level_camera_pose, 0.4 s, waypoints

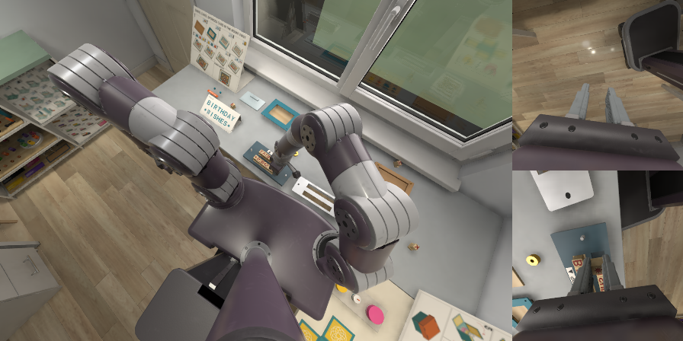R 103 752 292, 0 100 1, -65 0 -76, 21. L -330 692 275, 0 100 -1, 49 -1 -87, 32. Base. Camera 818, 0 93 36, 100 0 0
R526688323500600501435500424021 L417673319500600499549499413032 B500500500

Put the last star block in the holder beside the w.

R526690323500600501435500424000
